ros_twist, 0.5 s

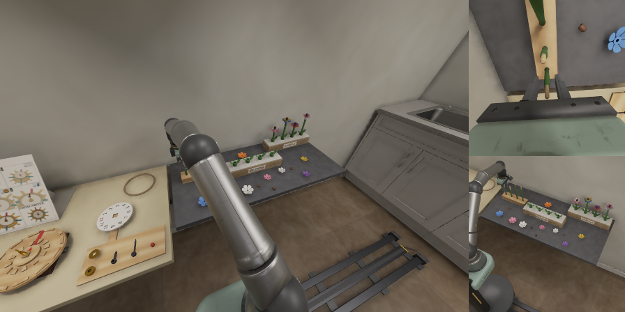R 677 152 109, 0 0 -100, -100 0 0, 32. Base. Camera 13 120 665, 73 -27 -63, -35 -94 0

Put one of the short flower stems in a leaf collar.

twist: {linear: {x: 0.000, y: 0.000, z: 0.000}, angular: {x: 0.00, y: 0.00, z: 0.00}}
gripper: {position: 0.000}
cmd_vel: {linear: {x: 0.000, y: 0.000}, angular: {z: 0.000}}
